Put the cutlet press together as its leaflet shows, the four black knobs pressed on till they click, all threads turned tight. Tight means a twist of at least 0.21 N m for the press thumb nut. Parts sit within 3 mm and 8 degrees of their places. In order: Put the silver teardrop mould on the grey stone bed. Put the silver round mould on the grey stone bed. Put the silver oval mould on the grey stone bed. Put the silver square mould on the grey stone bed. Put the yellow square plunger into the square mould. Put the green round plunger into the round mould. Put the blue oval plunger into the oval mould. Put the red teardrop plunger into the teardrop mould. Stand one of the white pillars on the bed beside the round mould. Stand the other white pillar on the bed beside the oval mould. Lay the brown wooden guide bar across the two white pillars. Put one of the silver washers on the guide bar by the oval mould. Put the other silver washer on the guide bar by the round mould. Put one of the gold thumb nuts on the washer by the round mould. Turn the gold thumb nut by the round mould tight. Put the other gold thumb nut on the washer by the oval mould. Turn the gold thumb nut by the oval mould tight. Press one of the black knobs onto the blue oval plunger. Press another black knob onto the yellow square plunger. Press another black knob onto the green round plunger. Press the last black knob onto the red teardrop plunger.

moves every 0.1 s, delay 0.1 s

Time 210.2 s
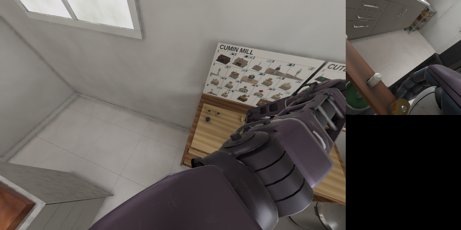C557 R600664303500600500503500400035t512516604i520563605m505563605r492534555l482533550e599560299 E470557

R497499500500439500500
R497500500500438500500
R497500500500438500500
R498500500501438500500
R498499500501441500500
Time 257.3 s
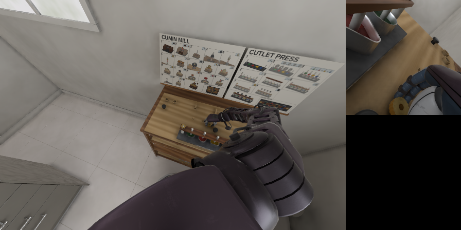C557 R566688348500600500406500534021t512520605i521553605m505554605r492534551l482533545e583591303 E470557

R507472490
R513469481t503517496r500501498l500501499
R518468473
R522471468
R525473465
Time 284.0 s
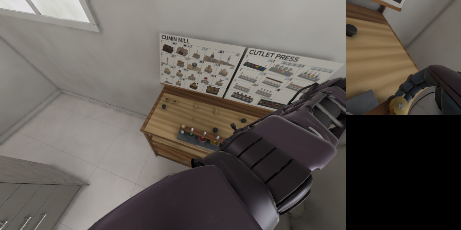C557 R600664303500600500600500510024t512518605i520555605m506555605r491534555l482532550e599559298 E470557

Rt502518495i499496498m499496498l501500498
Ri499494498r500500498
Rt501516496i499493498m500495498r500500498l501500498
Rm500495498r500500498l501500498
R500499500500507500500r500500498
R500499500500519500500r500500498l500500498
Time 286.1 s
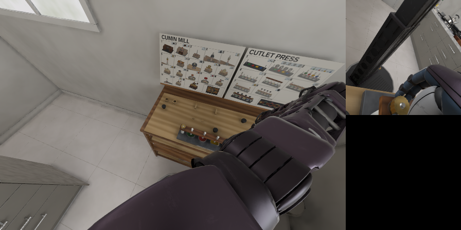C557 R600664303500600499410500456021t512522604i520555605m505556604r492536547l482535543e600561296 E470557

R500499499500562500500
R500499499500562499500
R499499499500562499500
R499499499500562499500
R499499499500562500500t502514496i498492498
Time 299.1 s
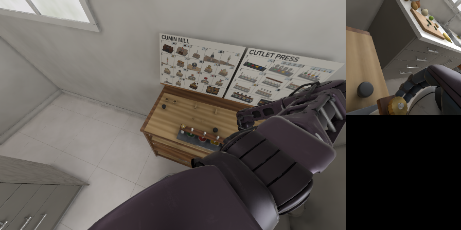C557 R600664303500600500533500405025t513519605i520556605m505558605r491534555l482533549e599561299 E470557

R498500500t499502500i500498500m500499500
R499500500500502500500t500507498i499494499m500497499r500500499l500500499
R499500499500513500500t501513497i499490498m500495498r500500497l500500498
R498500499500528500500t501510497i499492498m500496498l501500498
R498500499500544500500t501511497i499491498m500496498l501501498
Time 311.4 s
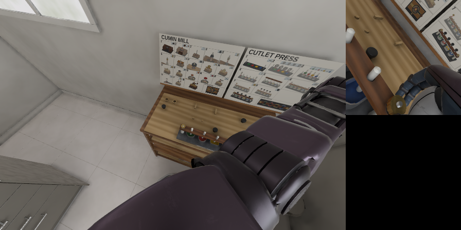C557 R601664304500600500504500600018t511523604i520556605m505552604r491536547l482535543e600556297 E470557

R495499501500504500500t514526488m500495498
R495499502500505500500
R495499502500505500500
R494499502500506501500
R494499502500505501500t513526489i498484494m500497499
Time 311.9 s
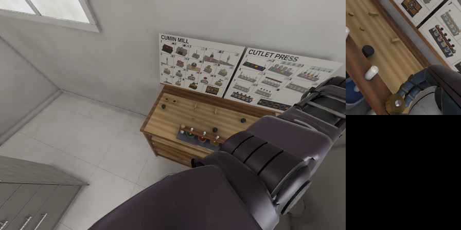C557 R601664304501600499511501599017t512524604i520556605m505551603r491536547l482535543e599556297 E470557

hold
R494499502501502500500
hold
Rt513525489m500498499
hold
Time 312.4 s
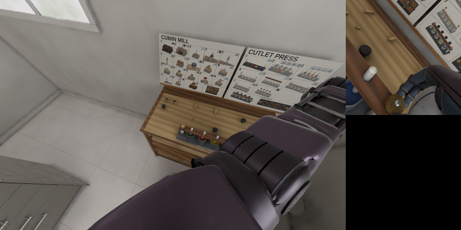C557 R601664304501600500514500599017t512524604i520556605m505551603r491536547l482535543e599557297 E470557

Rt507513496i498492498m500499500
Rt500501500i500500501m500499500
Rt500498500i500502500m500502500
R495499502t502496500i500504500m500504500
Rt503490500i500511500m500513501r500500501l500500501
Rt504490500i500508500m500515501r500497503l500498504
Rm500511501r500498505l500499503
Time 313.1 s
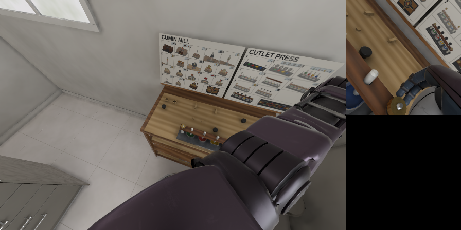C557 R600664304500600500514500599028t511518604i520561605m505556604r491536547l482535543e600556297 E470557

Rt501498501m500504501r500499503l501498504
Rr500500502l500500502
Rt500502500m500499500r500500502
Rl500500501
Rr500500502l500500501
R498494500r500500502
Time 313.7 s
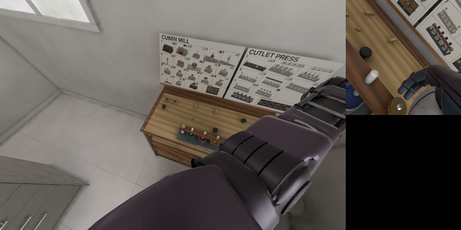C557 R600664304500600500514500599041t513513604i520566605m505565605r492534553l481534548e600556297 E470557

R498485500l500500501
R499471500r500500502
R499459500l501499502e491462512
R498451500l501499501e487456513
R498449501e484454512
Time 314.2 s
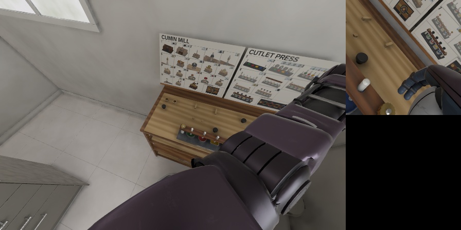C557 R600652304500600500514500599040t513513604i520566605m505565605r492534555l482533550e597543301 E470557

R498453500
R499462500
R499476500
R499489500
hold
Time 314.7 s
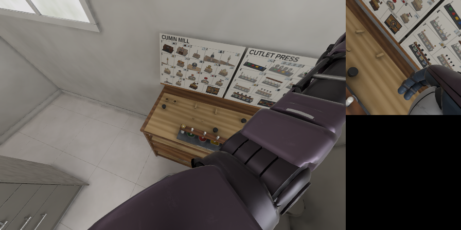C557 R600634304500600500514500599040t513513604i520566605m505565605r492534556l482533550e591529305 E470557

hold
hold
R501499499500501500500
R507498498500503500500e504497494
R515497497500506499500e508495487
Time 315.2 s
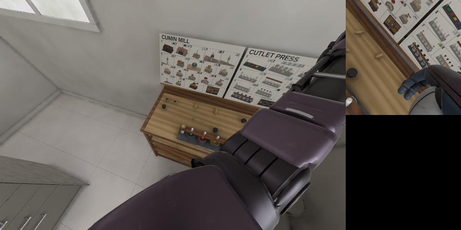C557 R601633304500600500515500599040t513513604i520566605m505565605r492534556l482533550e591529305 E470557

R521498495500508499500e511494482
R524499491500510499500e513496479
R523500489500511500500e513498479
R519501489500510501500e511500482
R512502491500507501500e508501487
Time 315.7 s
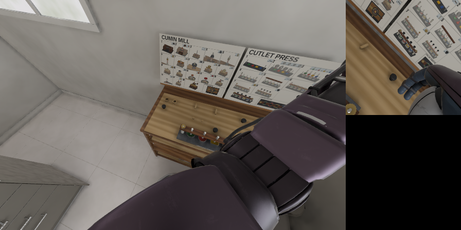C557 R612633301500600500530500595040t513513604i520566605m505565605r492534556l482533550e595527297 E470557

R506501495500504500500e505501491
Re502500497
hold
hold
hold
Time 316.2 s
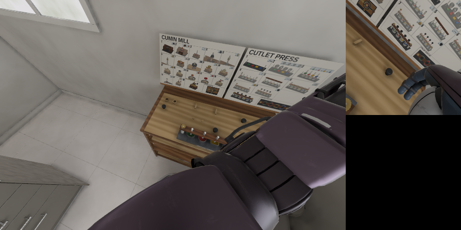C557 R614634299500600500535500594040t513513604i520566605m505565605r492534556l482533550e598527293 E470557

R498509500500498500500t499494500i500506500m500506500
R498521500500497500500t499492500i500508500m500508500
R499538500500495500500
R499550501500494499500
R499557501500493499500
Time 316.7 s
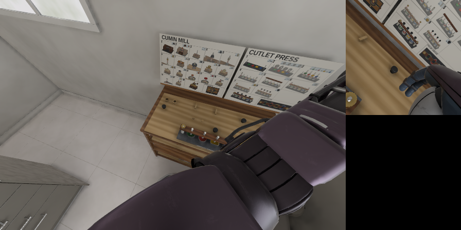C557 R614647299500600500529500596055t512505604i520573605m505573605r492534556l482533550e601540294 E470557

R498560500500494500500
R498559500500494500500
R498556500500494499500
R498547500500495499500
R498535500
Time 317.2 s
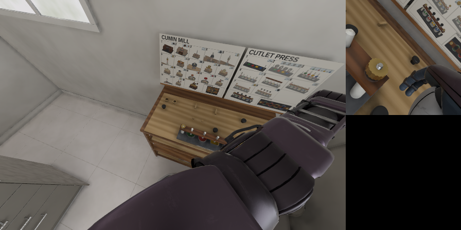C557 R614675299499600500519500598056t512505604i520574605m505573605r492534556l482533550e600569293 E470557

R499519500500499499500
hold
hold
hold
R499504500t500507500i500495500m500495500
R499510500
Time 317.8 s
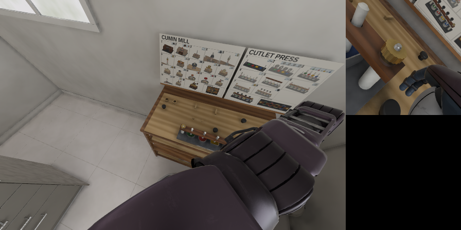C557 R614680299500600500518500598056t512505604i520574605m505573605r492534556l482533550e599574292 E470557

R499513500i500495500m500495500
R500512501t500505500i500495500m500495500
R499508501t500504500i500495500m500495500
Rt500504500i500495500m500495500
Rt500504500i500495500m500495500
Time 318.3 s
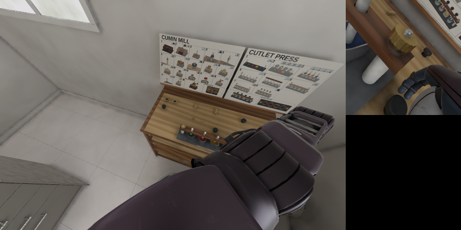C557 R614685299500600500518500598039t512514604i520565605m505565605r492534556l482533550e598579291 E470557

Rt500504500i500495500m500495500
Ri500495500m500495500
Rt500504500i500495500m500495500
R499499500i500495500m500495500
Rt500501500i500499500m500499500
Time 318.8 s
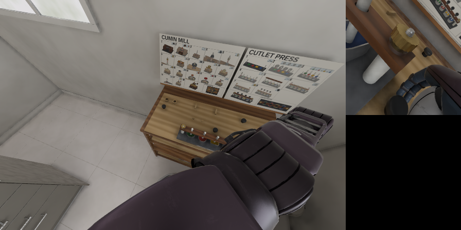C557 R614685299500600500518500598028t512518604i520559606m505558606r492534556l482533550e598579291 E470557

Rt501512498i499495499m500495498r500500499l500500499
Rt502523493i499490497m500491496r500500497l500500498
Rt503530489i498486495m500487494l501500498
Rt503528490l501500498
R499494500t503528490i498484495m499485494r500500498l501501498
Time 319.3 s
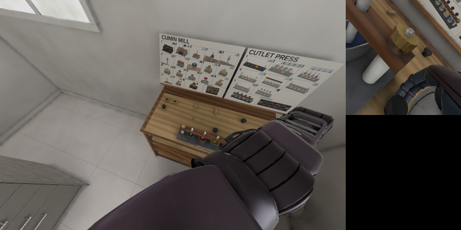C557 R614685299500600500518500598025t513520604i520558605m505557605r492533553l483533548e598579291 E470557

R498485500r500500498
R498475501500499500500r500500498l500500498
R498468501r500500498l500500498
R497464501
R496463501t503529489m500487495r500500498l500500498
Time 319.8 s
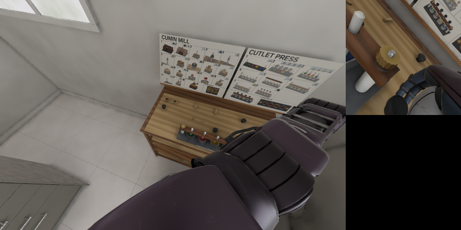C557 R614673299500600500517500599024t513520604i520557605m504556605r492533550l482533545e601567293 E470557

R494462502500499500500
R492460503
R487459504500498500500r500501499l500501499
R482459505500497501500
R473466508500495501500
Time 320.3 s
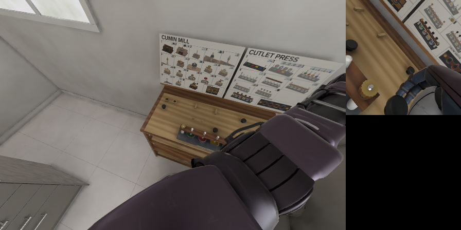C557 R611656300501600500515500599024t513520604i520558605m504557605r492534548l482534543e601551295 E470557

R462477512500493500500e498471497
R454490515500492500500t502528489r500501499l500501499
R452502516500491501500
R459511513500493501500
R471517510500495500500
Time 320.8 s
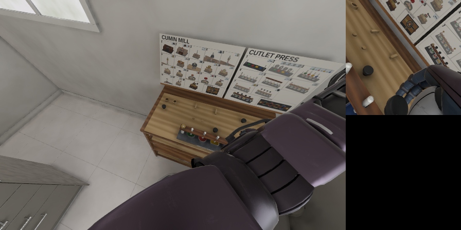C557 R592649307500600500503500600024t512520604i520558605m504557605r492535547l482535542e601540294 E470557

R484515505500497500500m501486494r499501499
R493508502
hold
hold
R499504501
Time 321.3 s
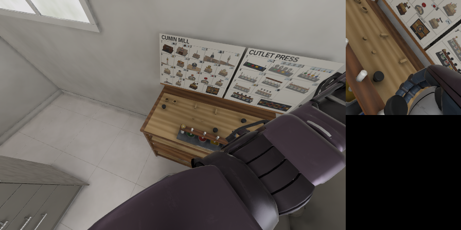C557 R586654308500600500500500600025t512520604i520557605m506557605r491536547l482535542e601546295 E470557

R499510502
R499514502
R499515500
R499515500t504529489
R498514499
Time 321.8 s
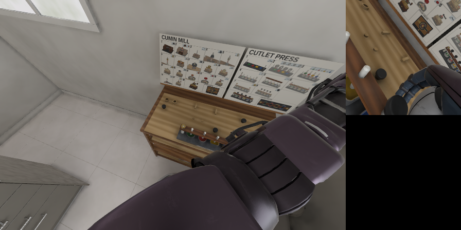C557 R587659309500600501500499600025t512520604i520557605m506557605r491536547l482535542e601552296 E470557

R499513499
R499510499
R499504500
R499496500
R499490500
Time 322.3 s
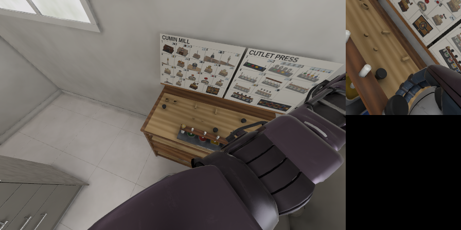C557 R587659309500600500500500600025t512520604i520557605m506557605r491536547l482535542e601551296 E470557

R499485499
R497487499
hold
R498498500
hold
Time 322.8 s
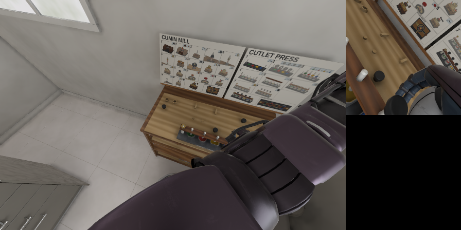C557 R587655309500600500500500600025t512520604i520557605m506557605r491536547l482535542e601547295 E470557

hold
hold
hold
R498503500
R499507500
R499510500
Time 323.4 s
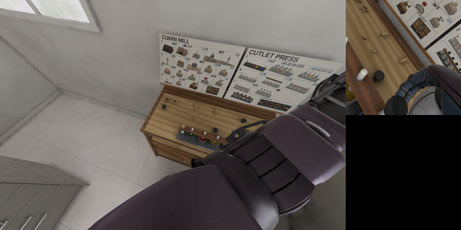C557 R587656309500600500500500600025t512520604i520557605m506557605r491536547l482535542e601548295 E470557

R499510500
hold
hold
hold
Rt503522493i498489497m499489496
Rt501508499i499496499m500496499
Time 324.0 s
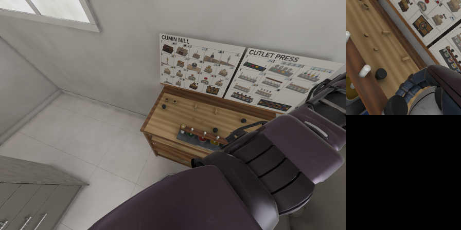C557 R587659309500600500500500600025t512520604i520557605m506557605r491536547l482535542e601551296 E470557

R499500500t500499500i500501500m500501500
Rt500497500i500503500m500503500
Rt500496500i500505500m500505500
Rt501490500i500512500m500512500r500499503l501498502
Rt501492500i500510500m500510500l500498504
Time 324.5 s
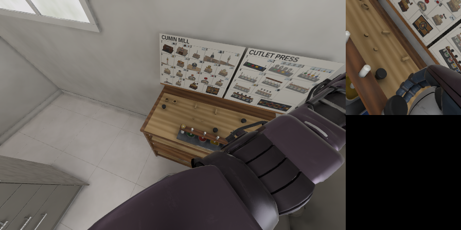C557 R587659309500600500500500600033t512516604i520561605m506561605r491536547l482535542e601551296 E470557

Rt501495500i500506500m500506500r500499506l501498504
Rt500499500r500499503l500499505
Ri500499500
Rr500500502l500500503
Rr500500503
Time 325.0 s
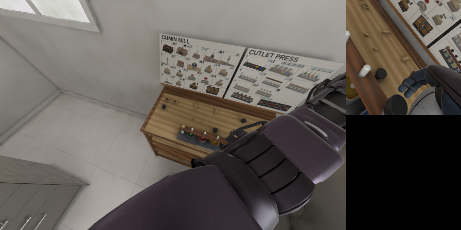C557 R587659309500600500500500600047t512509604i520569605m506569605r491534552l482533548e601551296 E470557

R498498500
R498488500
R499475500r500500501
R499459500
R499448500
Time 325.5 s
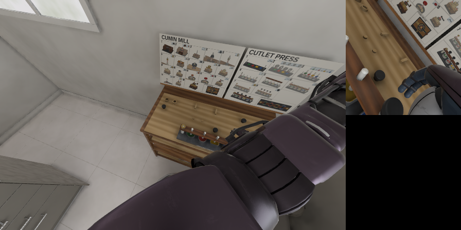C557 R587653309500600500500500600047t512509604i520569605m506569605r491534555l482533550e600542295 E470557

R498440500
R498439499e484435483
R498439499
R499442499
R499451500
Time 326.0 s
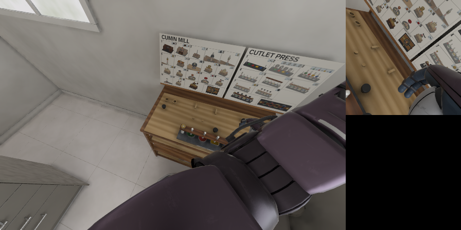C557 R587623309500600500500500600047t512509604i520569605m506569605r491534555l482533550e592511287 E470557

R499463500
R499480500
hold
hold
R499500501
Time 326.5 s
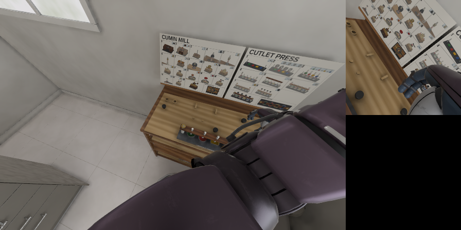C557 R587611309500600500500500600047t512509604i520569605m506569605r491534555l482533550e586501282 E470557

hold
B501501496
B504502484
B507503466
B511505450
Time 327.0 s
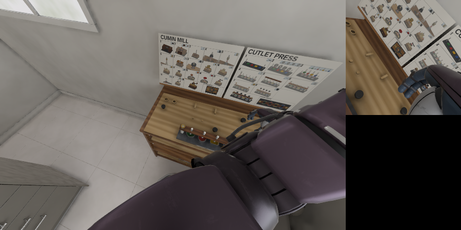C557 R587611309500600500500500600047t512509604i520569605m506569605r491534555l482533550e587501281 E470557

B514506438
B516507432
B515506431
B514506437
B512505446
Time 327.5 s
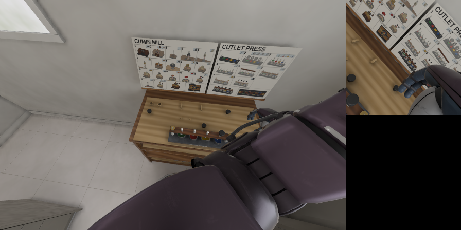C557 R587611309500600500500500600047t512509604i520569605m506569605r491534555l482533550e587501280 E470557

B508504461
B504502478
hold
hold
hold
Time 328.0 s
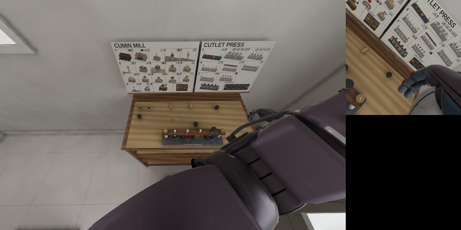C557 R587611309500600500500500600047t512509604i520569605m506569605r491534555l482533550e586501282 E470557

hold
R498500500
R498503500e501505500
R498510500e501511500
R499517500e500518499
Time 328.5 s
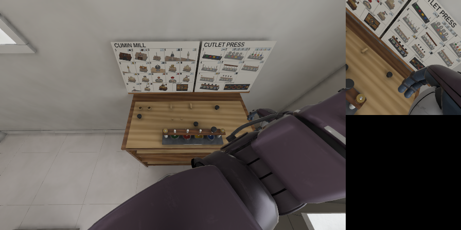C557 R587611309500600500500500600047t512509604i520569605m506569605r491534555l482533550e586501282 E470557

R499523500e501524500
R499528500e503528503
R498528500e503529504
R498526500e502527502
R498524500e501525500
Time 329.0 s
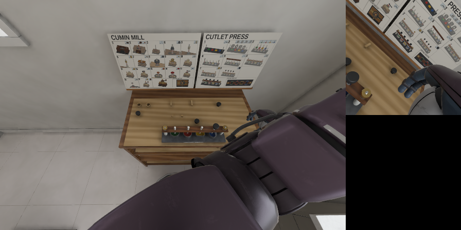C557 R587613309500600500500500600047t512509604i520569605m506569605r491534555l482533550e587503283 E470557

R498523500e501524500
R498522500e501524500
R499521500e500522499
R499522500e500523500
R499522500e500523499
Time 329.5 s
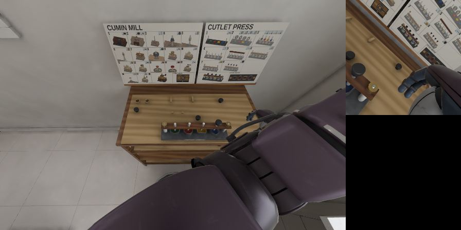C557 R587613309500600500500500600047t512509604i520569605m506569605r491534555l482533550e587503283 E470557

R498523500e501524500
R498522500e500523499
R498522500e500523500
R499520500e499521498
R499515500e497516496
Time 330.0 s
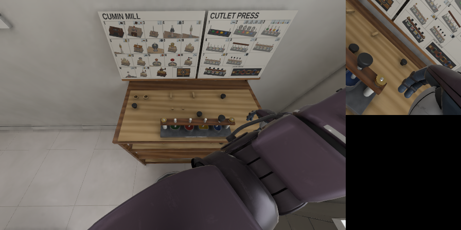C557 R587612309500600500500500600047t512509604i520569605m506569605r491534555l482533550e587503283 E470557

R499508500e497509496
hold
hold
hold
hold
R499493506500499500500t500498500i500502500m499502500
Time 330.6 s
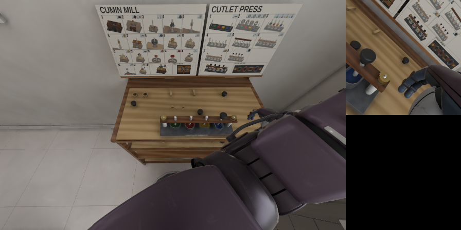C557 R587611309500600500500500600047t512509604i520569605m506569605r491534555l482533550e586501281 E470557

R499488515500498500500t500496500i500505500m499505500
R499491530500496500500
R500502543500495500500m500503500
R501511552500494500500
R501517555500493500500
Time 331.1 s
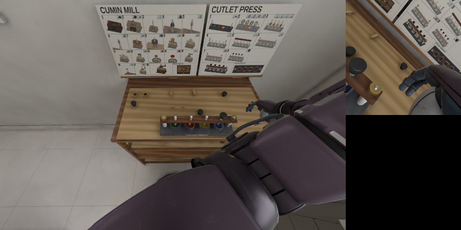C557 R588609322500600500494500600055t512506604i520573605m505573605r491534555l482533550e586502285 E470557

R500519555501493500500
R500520554501493499500
R501521553501494499500
R501521552501494500500
R502519549501494500500
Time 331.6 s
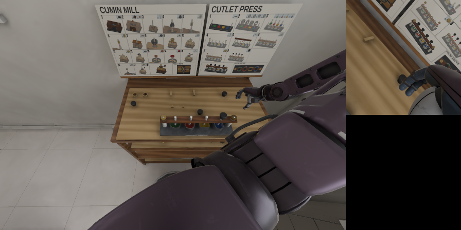C557 R588619348500600499483501598055t512506604i520573605m505574605r491534555l482533550e594520292 E470557

R502517546501494499500e529565493
R501518545501494499500e515563506
R500521548500493499500
R499525550500493500500
R499528548500494500500
